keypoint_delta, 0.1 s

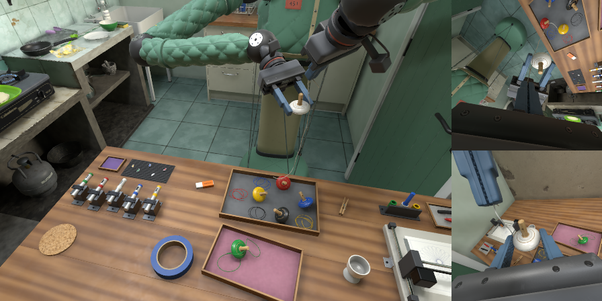R 178 342 546, 39 40 -83, -92 13 -37, 48. L 192 253 543, -12 84 53, -88 17 -45, 1. Camera 692, -1 67 75, 100 1 0

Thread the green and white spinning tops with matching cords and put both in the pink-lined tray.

R499501499492501497510498504 L507499491501505491505499501
